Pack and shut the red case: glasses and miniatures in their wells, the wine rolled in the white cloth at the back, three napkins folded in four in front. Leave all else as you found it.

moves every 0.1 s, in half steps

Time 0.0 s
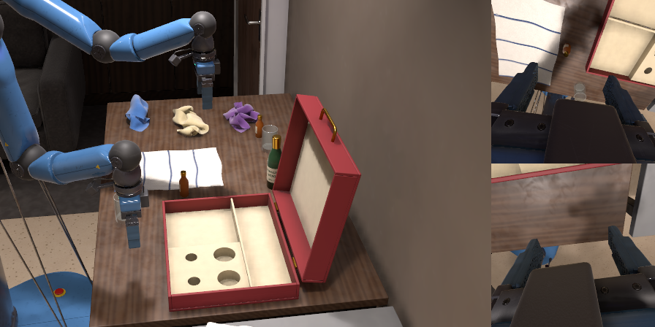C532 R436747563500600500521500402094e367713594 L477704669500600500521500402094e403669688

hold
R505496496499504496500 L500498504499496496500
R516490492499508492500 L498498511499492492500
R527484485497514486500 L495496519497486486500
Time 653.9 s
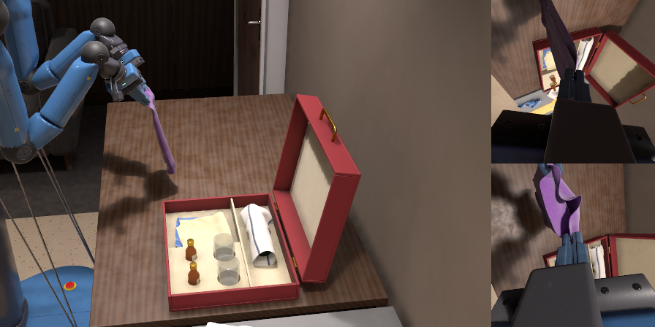C532 R433705668548578539581443513002e356711612 L429710692557575466581443513003e332711717

hold
hold
hold
hold
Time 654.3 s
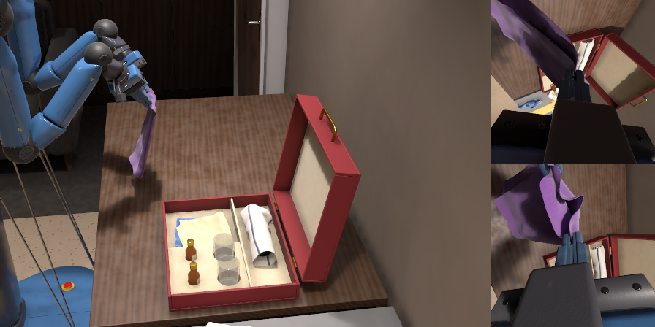C532 R435707669547579539582445513002e354711612 L432711693556575466582445513003e330712716

hold
hold
hold
hold
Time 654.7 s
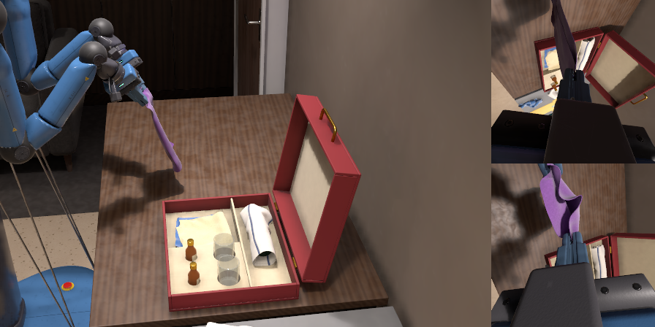C532 R431705668548578539582444513002e354711612 L428710692557575466582444513003e330711716

hold
hold
B500500500
R495498498 L495498498
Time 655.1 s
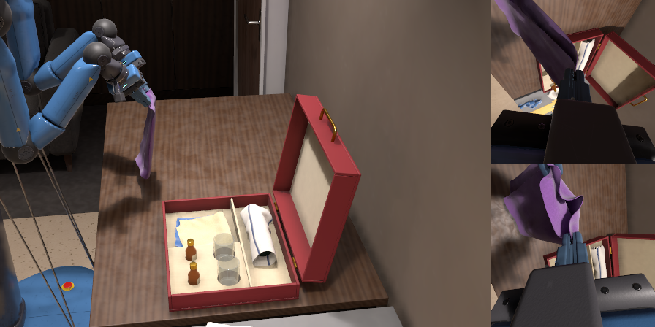C532 R434706669547579539582444513002e354711612 L430711693556575466582444513003e330712716

R495496487 L495498487
R498498473 L499500475
R504502460 L504502462498500501500
R509504451 L509502451
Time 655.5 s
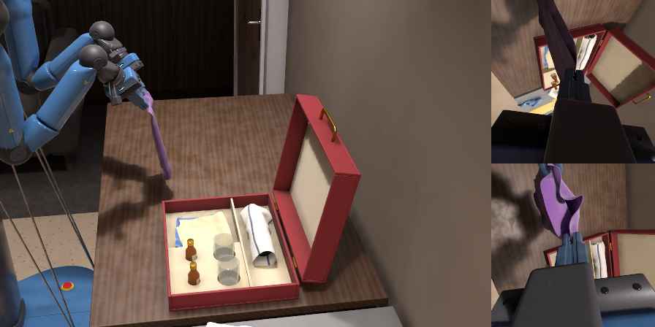C532 R433706662548579539582444513002e352712610 L430711686556575466582444513003e331712716

R509504447 L508502448498502501500
R505502447498500501500 L503502447
R503502447 L503502447497502499500
R504502449498502501500 L503502447496502500500
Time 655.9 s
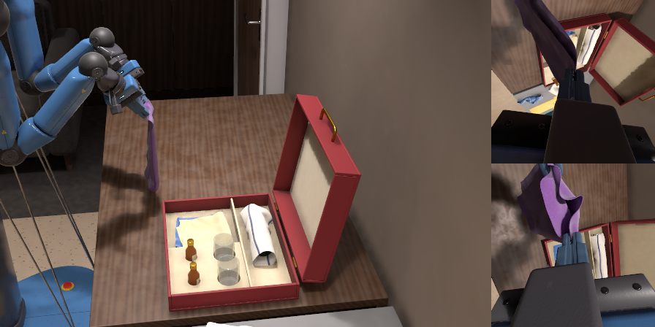C532 R435707650547579539582444513002e349712609 L431712674556575464582445513003e334712716

R506502448 L504502449
R506502448 L504502449498502501500
R507502446499500503500 L506502448498502501500
R507502446 L506502448
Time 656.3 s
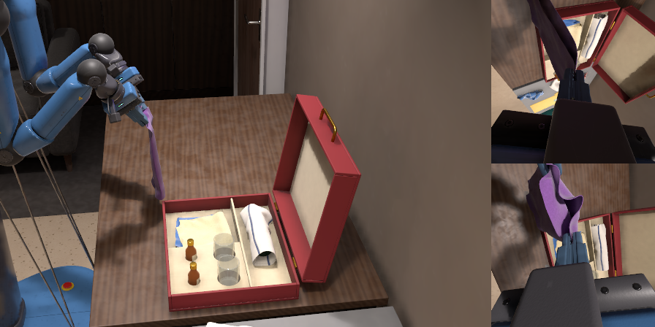C532 R435707640546580539583445513002e347712609 L432712664555575462583445513003e338711714

R506504448 L506502448498500501500
R504506449 L501506448496502501500
R501506448 L501506448496502501500
R501508448499500503500 L502508450496502501500
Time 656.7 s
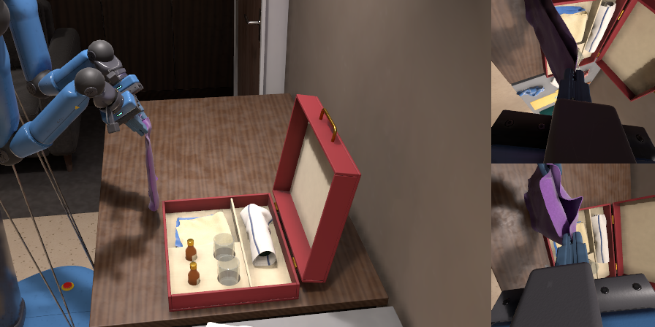C532 R436708627546580539583446513002e347712610 L433714651554574460584447513003e342711711

R501510448 L502510450
R504510449499502503500 L501510448498502501500
R501512448499502503500 L501510448496502501500
R501512448499500503500 L500510451
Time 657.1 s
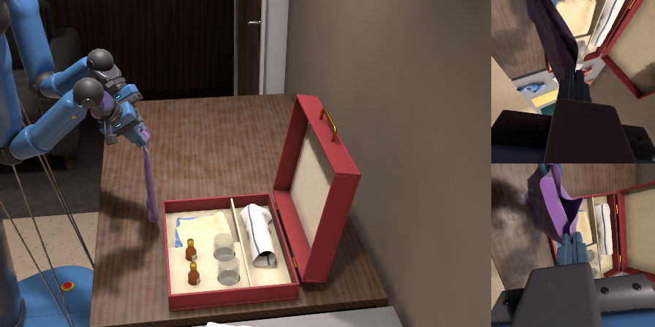C532 R437711616544581538584448513002e349712610 L433716640552574458584448513003e346710707

R502512450 L500512451496502501500
R502512450499500503500 L500512451
R502514450 L502516450497500503500
R505518451499502503500 L503518452
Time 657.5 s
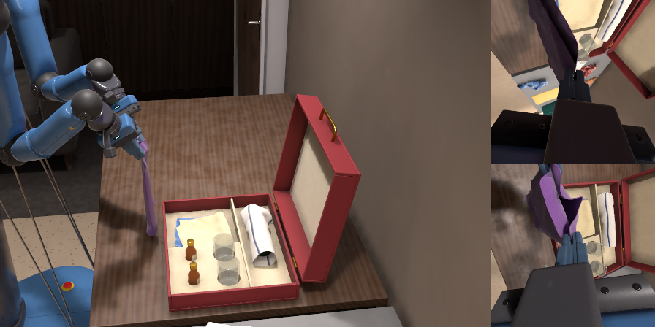C532 R437713606543582538585449513002e352712609 L434719630551574457585449514003e349709703

R505520453498502505500 L505520453499502503500
R503520454 L504520455499502503500
R503516463499500503500 L501516465499500503500
R503510475 L501510476499500503500
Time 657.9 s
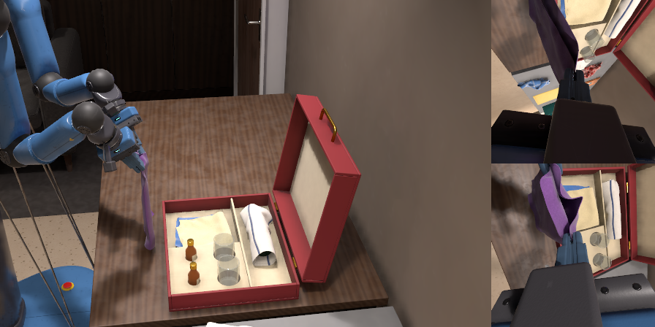C532 R438718596541583538586451513002e355711607 L435724620549575456586451513003e352708698

R502504489 L499504487
hold
R498500501
hold
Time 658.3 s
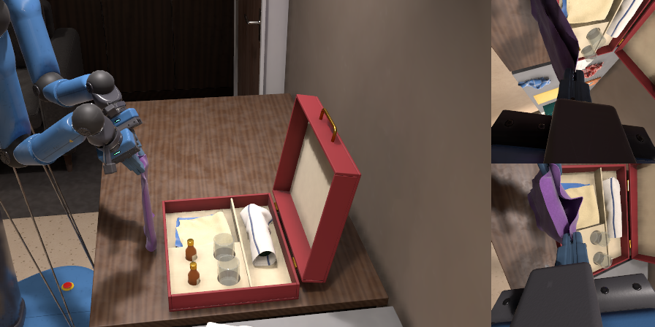C532 R438718595541583537586452513002e356711607 L435724619549575456587452513003e352707697

hold
hold
hold
L499500503
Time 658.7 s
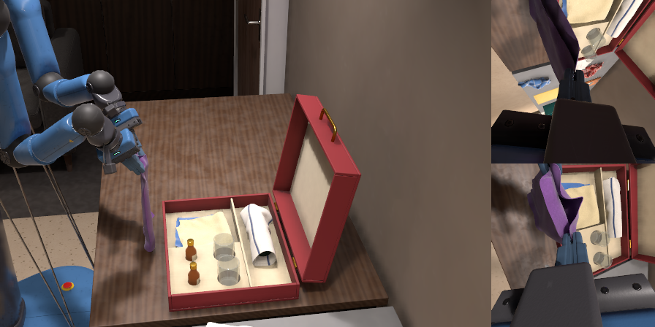C532 R438718595541583538586452513002e355711607 L435724619549575456587452513003e352707697

hold
hold
hold
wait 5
B501500500
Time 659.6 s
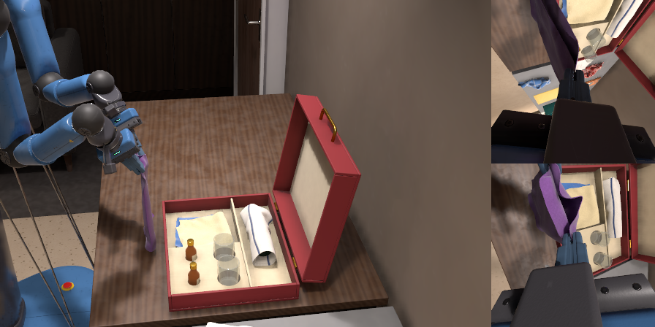C532 R438718595541583538586452513002e355711607 L435724619549575456587452513003e352708697

B506500500
B513500500
B521500499
B528500499
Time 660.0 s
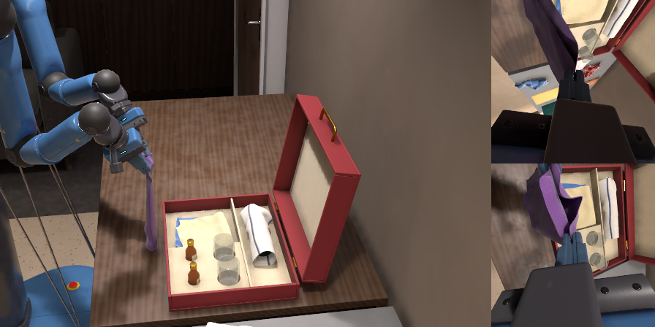C532 R442718595541583538586451513002e360711608 L439724619549575456586451513003e357708698

B532500499
B533500499
B532500499
R497498499500500500500 B528500500
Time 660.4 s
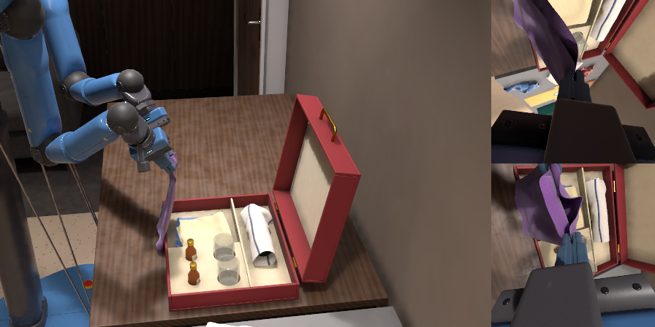C532 R460719598541583537587452513002e375711610 L456725622548575455587452513003e372708700

B521500500
B513500500
R493496498 B506500500
hold
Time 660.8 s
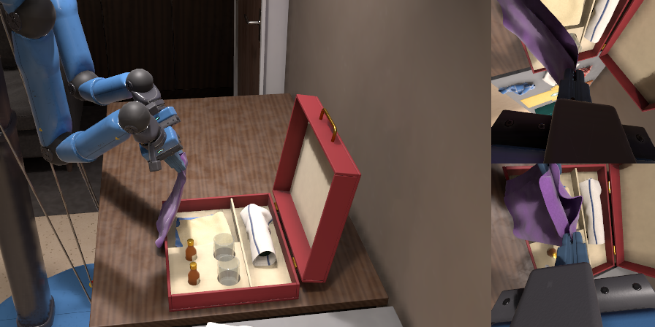C532 R465719599540583538587452513002e381711611 L461725623548575455587452513003e378708701

hold
hold
hold
hold
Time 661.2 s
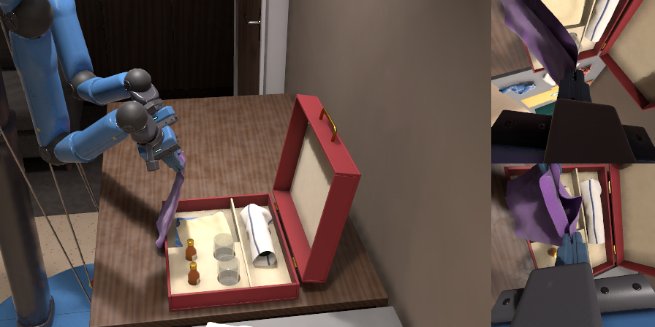C532 R464718599541583538587452513002e381711611 L460724623549575455587452513003e378708701

R509504501 L509504501
R514508503499500503500 L514508503499500503500
R521512505500500504500 L521512505500500504500
R526516505500500504500 L526514505500498506500
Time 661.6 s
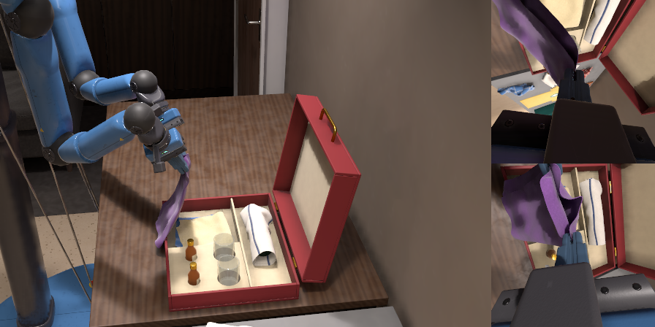C532 R467721599539584538588454513002e383711610 L464726623547576455588454513003e380707701

R529516504498500505500 L528516506500498506500
R529518504498500507500 L530518506500500506500
R530518506 L530516506500500506500
R527516504498502505500 L528516506500500504500
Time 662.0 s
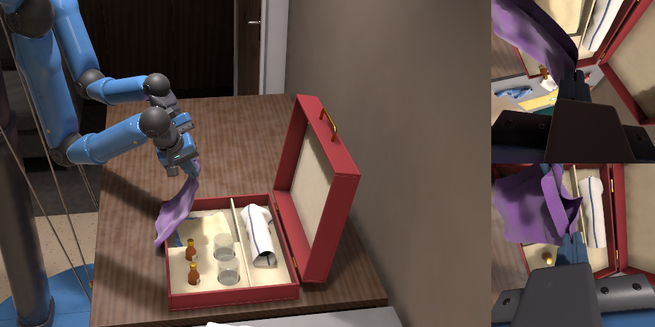C532 R474725600535586537590458514002e388711608 L470730624543579456590458514003e385705699

R527516504498502505500 L528516506500500504500
R527516504500500504500 L527516504502498506500
R527518504500500504500 L527518504502498506500
R529518504500500504500 L527518504
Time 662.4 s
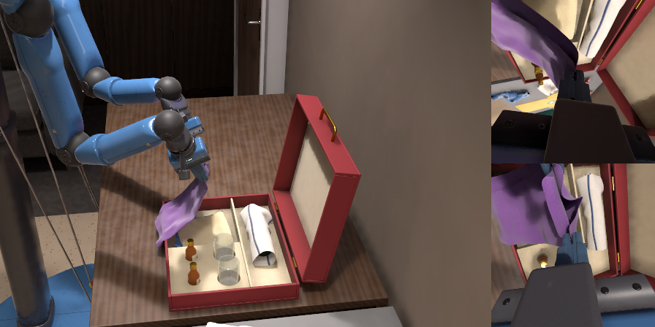C532 R480729601531588536591462514002e393710607 L477735625540581457591462514003e389703697

R529518504500500504500 L528518506501500504500
R527516504498500505500 L528516506502498506500
R527516504 L527516504500498506500
R527516504499500503500 L527516504500500504500
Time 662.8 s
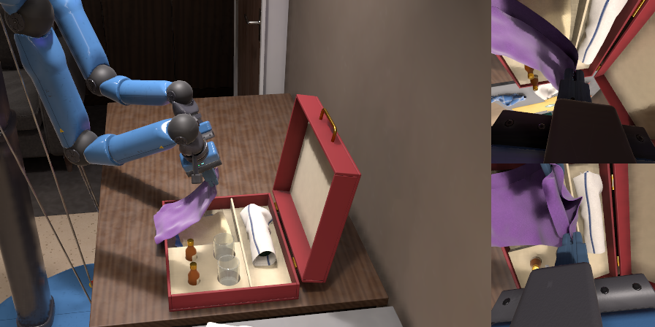C532 R487733602528589536592465514002e399708606 L483739626537582458593465514003e395701696

R527516504500500504500 L528516506501500504500
R529514504500500504500 L530514506500500504500
R530514506498502505500 L530514506500500506500
R532512505498502505500 L530514506500498506500
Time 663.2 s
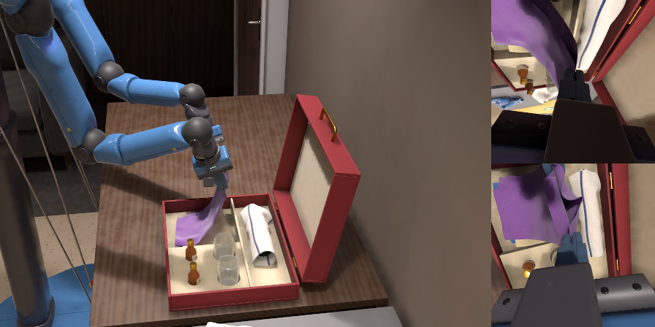C532 R493736604525590535594469514002e405707605 L490742627534584458594469514003e401697694

R529512504500500506500 L529512504500500504500
R527512504500500504500 L528512506498500505500
R523510504499500503500 L522508507
R516506502499500503500 L516504502499500503500
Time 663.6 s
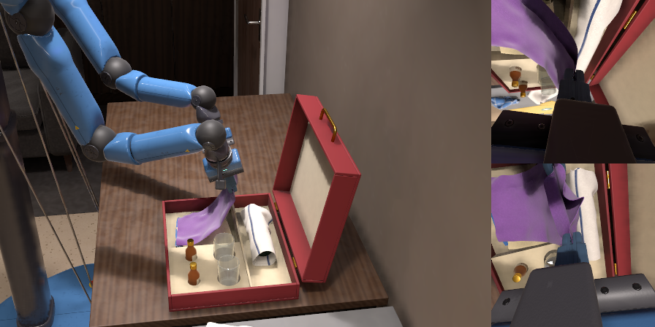C532 R499739604522591535595472514002e411704604 L495744628532585457595472515003e407693693

hold
R500500500
hold
L498500501
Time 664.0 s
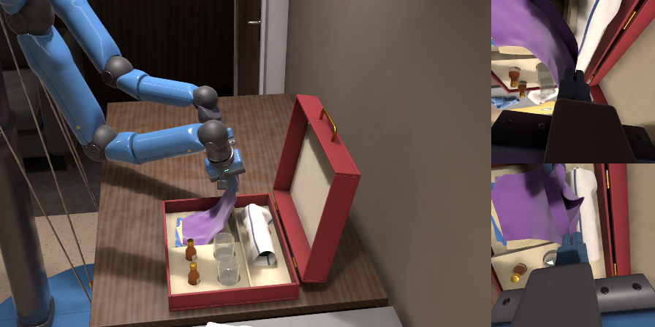C532 R500739604521591534595472514002e412704604 L496745628531585457595473515003e408692693

hold
hold
hold
hold
R504506500499500503500 L504506500501500502500
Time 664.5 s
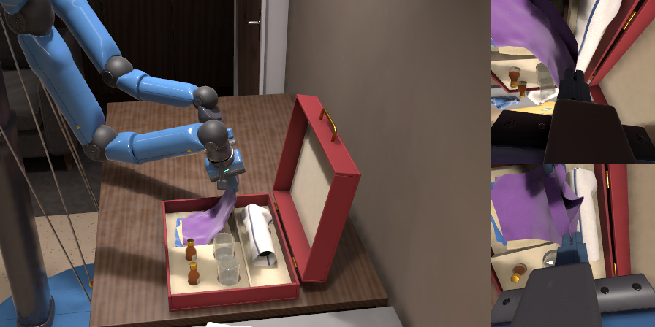C532 R500739604521591534595472514002e412704604 L496745628531585457595473515003e408692693

R510514503500500504500 L510514503500500504500
R516520502500500504500 L514520503500500506500
R520526503498500507500 L519526504498500507500
R520530503498500507500 L521528505498500507500
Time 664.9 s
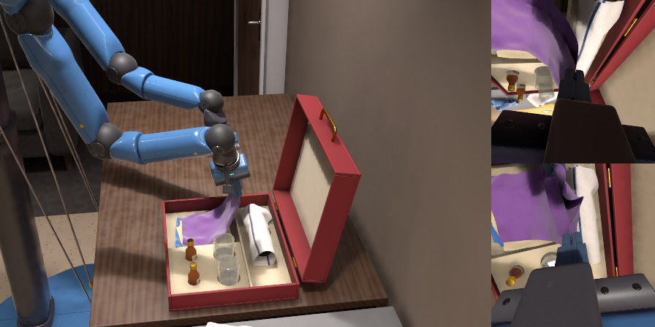C532 R503744605517592534596477515002e416702604 L499749629527586457596477514003e413688692

R519528504498500507500 L521528505498500507500
R514528503498500507500 L517528504
R514530503498500505500 L512530504500498504500
R508530503 L507530502500500504500
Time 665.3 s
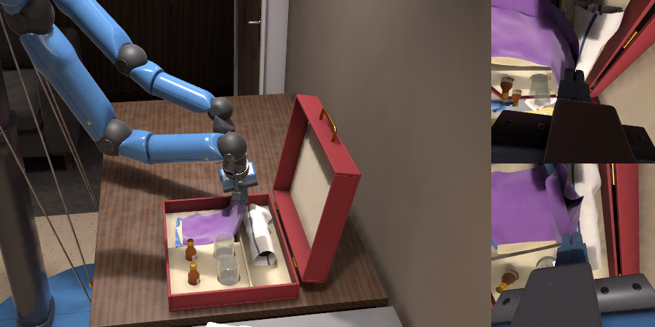C532 R507751606512593533597482515002e421699604 L503756630524587456597481515003e421680689

R501528502499502503500 L503528501
R489524500500502500500 L492522501
R480518497500500496500 L482516498501500497500
R471512496502500493500 L473512497500500494500
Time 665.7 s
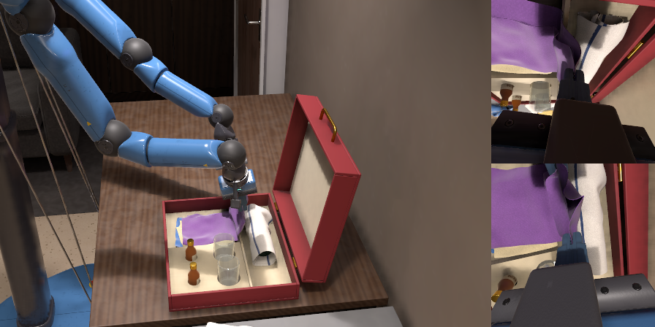C532 R506756606513594533597482514002e419700604 L502761630523587456597482515003e423677688

R466506496502500493500 L469506497502498493500
R464506497500500494500 L467504498502498493500
R466510496500500494500 L471506496500500494500
R468512495502500493500 L473508496500500494500
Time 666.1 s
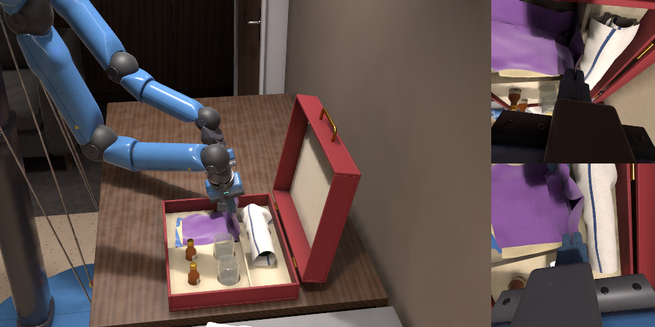C532 R497758605518592533596476514002e410705605 L495763629528586457596476515003e412689691

R468510495502500493500 L473508497502500493500
R468510495502500493500 L473510497502500493500
R466510496502500493500 L473510496502500493500
R467512498500500494500 L473508497502500493500
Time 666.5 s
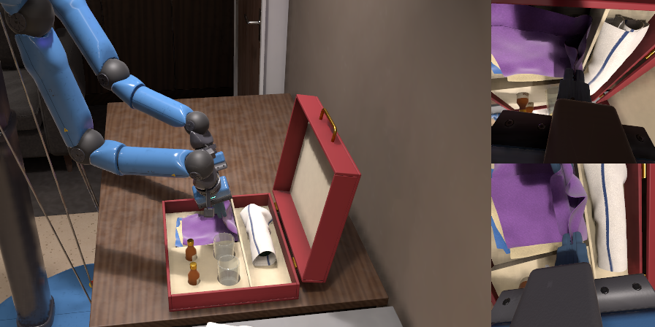C532 R490760604523591535594470514002e400708607 L489765628533585458595471515003e404695693

R469516497500500496500 L473510497500500494500
R470518494500500496500 L475514497500500496500
R472520494499500496500 L477516496500500496500
R473520496499500496500 L477514496500500496500
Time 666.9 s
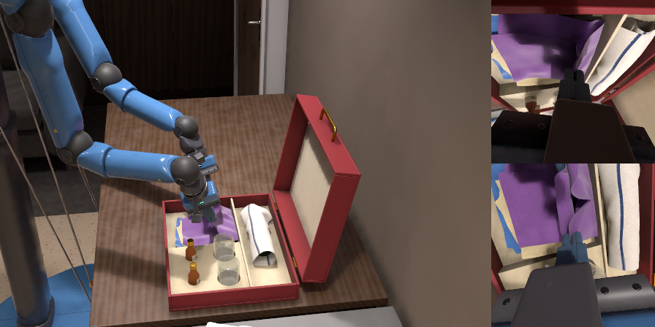C532 R484764603526590534593467514002e393710608 L484768627536583458593467515003e398699695

R473520496499500496500 L475516497500500496500
R477516496499500496500 L481510496
R484510498499502496500 L487508501499500498500
R494504500
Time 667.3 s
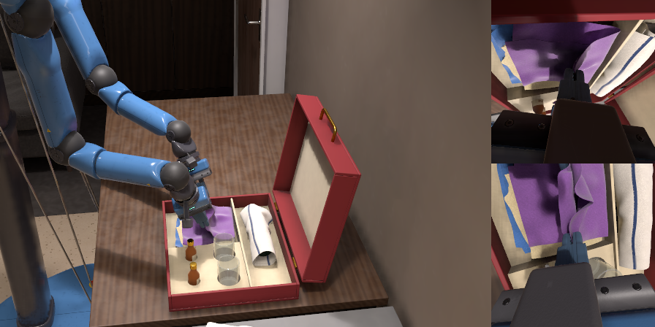C532 R479767602529590534593465514002e387711610 L480770627538583458592465515003e394701696

R498502501500500500500
L500500500
hold
hold
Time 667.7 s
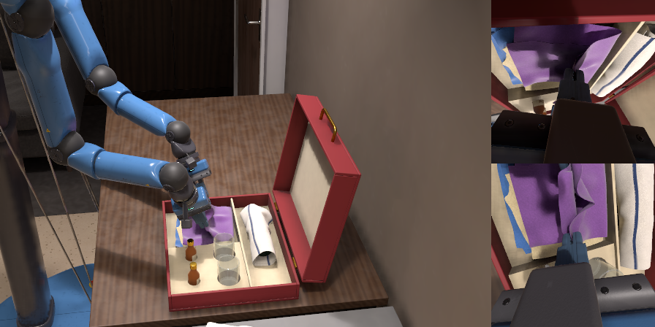C532 R479768602529590534592465514002e387711610 L480771627538582458592465514003e394701696

R496504500499500498500 L496502500502500499500
R489508498 L491506499501500497500
R484514498499500496500 L487512499500500496500
R482518498499502496500 L483514500500500496500
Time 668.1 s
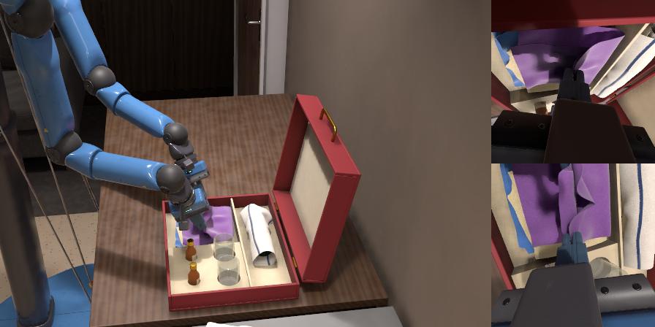C532 R477769602530589533592464514002e384711611 L478772627539582459592464514003e392702696

R480520497499502496500 L483516500
R481520496500500496500 L485516499501500497500
R482522498500500496500 L483518500503500497500
R484522498 L483518500503500497500
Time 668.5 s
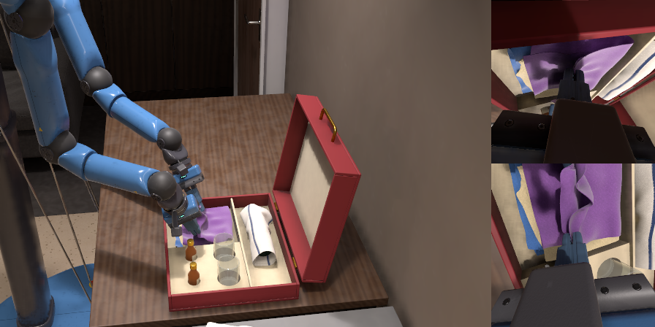C532 R473775602533588533591460514002e380711612 L474776627541582460591461514003e390703697

R488516496 L487514501501498497500
R491512499499500498500 L492508501
R496506500 L496504500
L498500501
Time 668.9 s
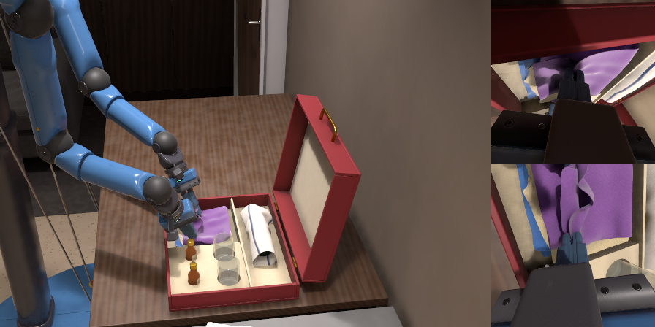C532 R471778601534588533590459514002e378712613 L472779626542581460590460514003e388703697

hold
hold
R500500500500500500512 L500500500500500500513
hold
hold
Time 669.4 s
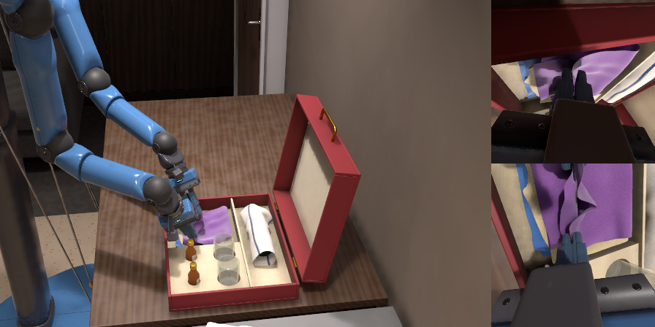C532 R471778601534588533590459514002e378712613 L472779626542582460590460514015e389703697

hold
hold
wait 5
R498500501
hold
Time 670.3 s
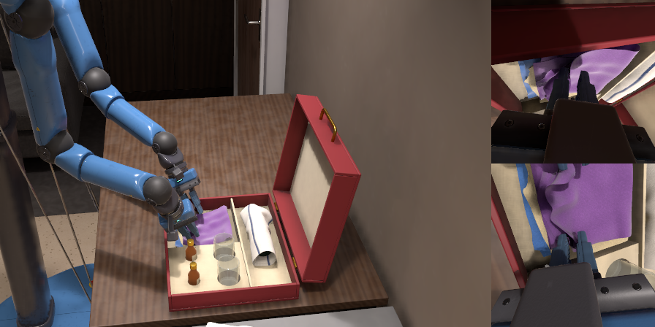C532 R471778601534588533590459514014e378712613 L472779626542581460590460514016e388703697

hold
R500498500
hold
R498500501 L498498501
R493500498499502503500 L492500501501500504500
R488500496497502508500 L482502503501500508500
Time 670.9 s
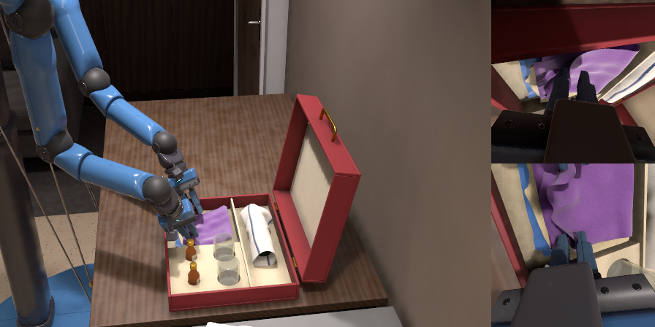C532 R470777601534588533591460514014e378712613 L471778627542582461591461514016e388704697

R483502494496500512500 L471502503502498512500
R477502492494500513500 L465504503503498514500
R475500490494502513500 L465502503503498514500
R475496490494502513500 L467498504505498513500
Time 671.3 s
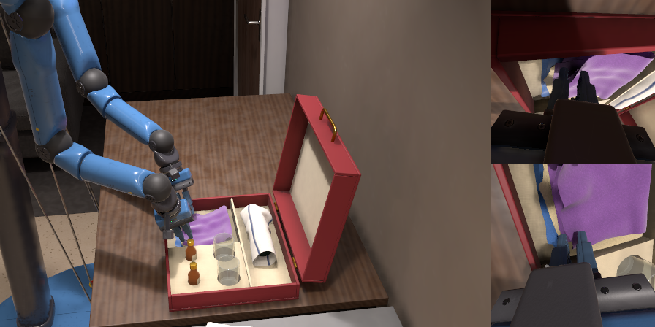C532 R465778599526592529594469514014e378712613 L465779627534586463594469515016e386705698

R477490492495500510500 L471490503504498511500
R483484494497500508500 L475484503504498509500
R488478496 L482478503
R492474497499500503500 L486472501501500504500
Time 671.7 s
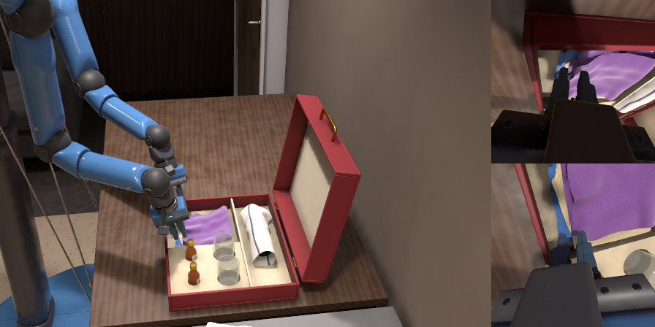C532 R462774598521594526596475514014e376712614 L459776628529589466596475515016e383706699

R496472495498500501500 L490470506503500503500
R499472496 L495470508504500500500
R501472497 L498470511
R503472497499500498500 L498470511502500499500
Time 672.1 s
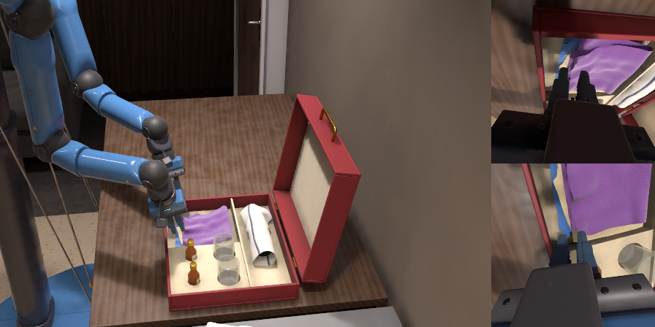C532 R461768597520595526596475515014e376712614 L458769630528590468596476515016e381707701

R503470497 L497470514504498499500
R501470497 L497470514
R503472497 L499470513502500499500
R504472499499500498500 L499470513504500499500
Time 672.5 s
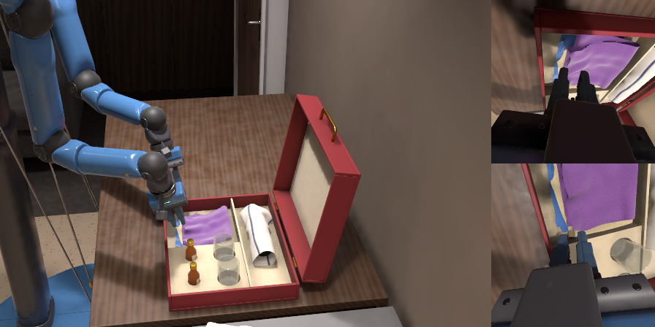C532 R462762596521594525596475515014e376712614 L457762633529591469596474515016e379707703

R504472499 L499470513
R501472497 L499470513504498499500
R503470497499500498500 L497470514
R501472497 L496472512502500499500
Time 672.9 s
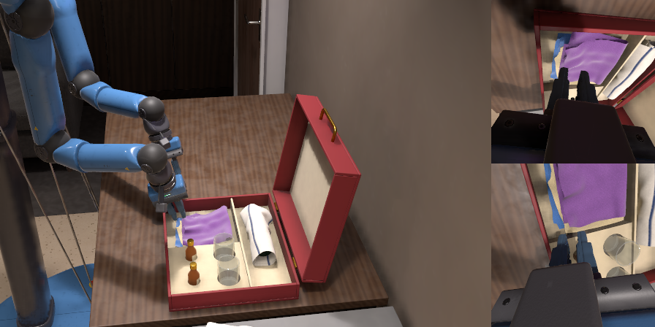C532 R462756596523594525595473515014e377712614 L457756636530591472595473515016e378708704

R501478497 L498478511502500499500
R502486499 L500484506
R502492499 L501492504503500501500
hold
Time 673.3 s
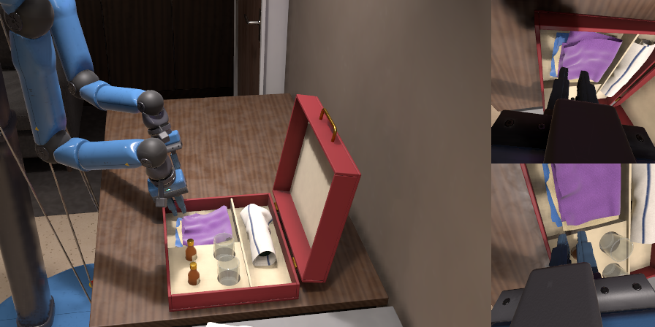C532 R463752596523594524595473515014e378712613 L456752637530591473595473515016e378708704

L500498500
hold
hold
B499495500
